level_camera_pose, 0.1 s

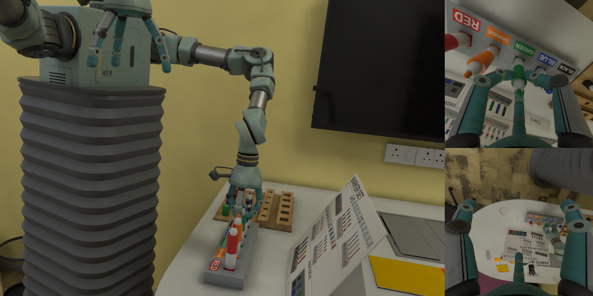R -192 17 794, 0 100 0, 52 0 85, 142, tips 0 -82 147, 71 41 147, -71 41 147. L 90 412 1023, 0 100 0, -69 0 73, 21, tips 0 19 146, 16 -9 146, -17 -8 146. Base. Camera 534, 2 21 98, 100 -9 0
R452504448500600500552500585142t500500500i500500500m500500500 L523603506500600500431500573021t500500500i500500500m500500500 B500500500

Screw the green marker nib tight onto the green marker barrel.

L523603506501600500477500597006t500491496i487507493m513506493
